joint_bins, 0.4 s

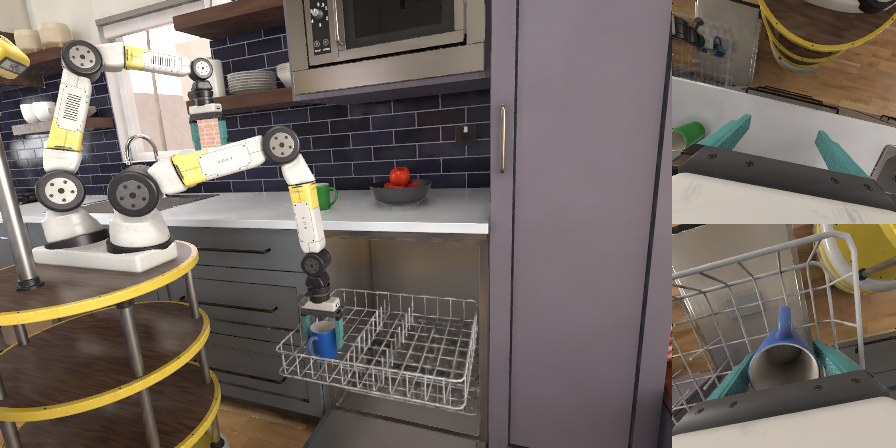R joints 52 65 -8 103 30 5 -85, 330 -534 45, 0 0 -100, 0 100 0, 95. L joints -33 17 -2 86 -7 81 33, 510 -56 659, 0 0 -100, 0 100 0, 110. Camera -665 -1055 674, 89 40 -23, 39 -92 -8

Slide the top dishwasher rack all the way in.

129 103 125 149 123 131 128 221 128 128 128 128 128 128 128 255
